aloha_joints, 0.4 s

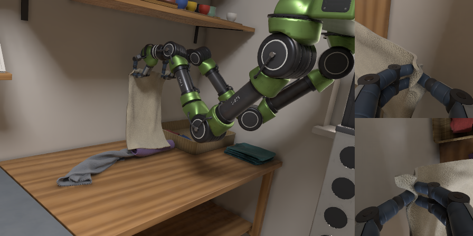R joints -21 39 98 -27 -57 -159, 783 -38 366, 68 0 -73, -73 5 -68, 0, tips 0 -7 142, 12 9 145, -12 8 144. L joints -10 36 104 -16 -58 -165, 783 141 374, 69 0 -72, 72 11 68, 1, tips 0 10 143, 12 -8 143, -12 -9 144. Torso joints 588. Base. Camera -286 1083 533, 63 -74 -23, -74 -66 13
[-0.174, 0.634, 1.812, -0.284, -1.009, -2.884, 0.01, 0.000, 0.010, 0.143, 0.012, -0.008, 0.143, -0.012, -0.009, 0.144, -0.360, 0.676, 1.705, -0.474, -0.991, -2.780, 0.00, 0.000, -0.007, 0.142, 0.012, 0.009, 0.145, -0.012, 0.008, 0.144, 0.588, 0.000, 0.000, 0.000]

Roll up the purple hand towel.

[-0.162, 0.538, 2.031, -0.253, -1.101, -2.929, 0.00, 0.000, -0.009, 0.133, 0.012, 0.004, 0.139, -0.012, 0.006, 0.137, -0.433, 0.599, 1.892, -0.539, -1.085, -2.789, 0.00, 0.000, 0.011, 0.132, 0.012, -0.005, 0.138, -0.012, -0.006, 0.138, 0.588, 0.000, 0.000, 0.000]
